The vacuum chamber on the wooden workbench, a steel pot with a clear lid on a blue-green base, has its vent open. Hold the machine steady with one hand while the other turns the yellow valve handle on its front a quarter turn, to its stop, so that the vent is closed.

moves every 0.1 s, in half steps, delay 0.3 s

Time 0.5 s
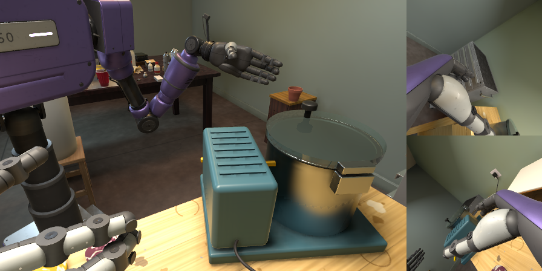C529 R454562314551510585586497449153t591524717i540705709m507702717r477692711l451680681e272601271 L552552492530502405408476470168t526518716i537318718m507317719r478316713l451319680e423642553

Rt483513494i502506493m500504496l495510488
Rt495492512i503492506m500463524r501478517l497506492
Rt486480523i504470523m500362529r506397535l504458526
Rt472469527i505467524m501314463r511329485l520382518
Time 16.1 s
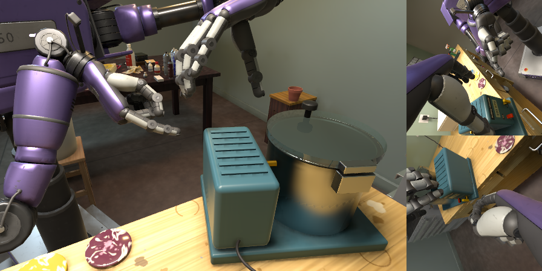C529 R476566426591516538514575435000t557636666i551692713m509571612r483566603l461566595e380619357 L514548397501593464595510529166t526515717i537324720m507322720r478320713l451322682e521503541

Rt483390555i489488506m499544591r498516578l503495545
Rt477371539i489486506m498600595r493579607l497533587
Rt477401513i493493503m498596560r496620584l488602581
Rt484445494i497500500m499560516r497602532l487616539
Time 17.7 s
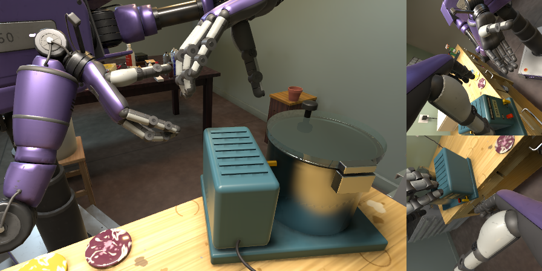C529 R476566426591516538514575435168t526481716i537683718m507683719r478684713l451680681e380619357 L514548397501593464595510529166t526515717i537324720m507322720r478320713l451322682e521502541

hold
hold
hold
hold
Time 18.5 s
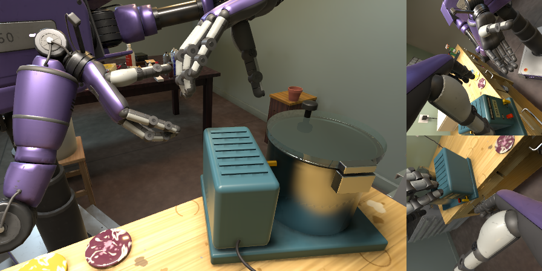C529 R476566426591516538514575435168t526481716i537683718m507683719r478684713l451680681e380619357 L514548397501593464595510529166t526515717i537324720m507322720r478320713l451322682e521502541

done
